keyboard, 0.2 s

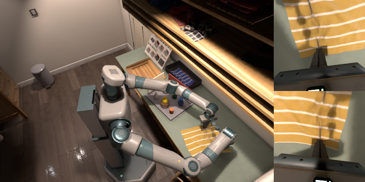R 466 1305 497, 0 100 0, 98 0 20, 2. L 417 1304 695, 0 100 0, -98 0 -20, 2. Base. Camera 1318, -8 75 66, 99 11 0

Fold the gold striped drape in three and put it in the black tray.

R> d1 r11 l1 x2 L> d1 r9 w1 l1 x2
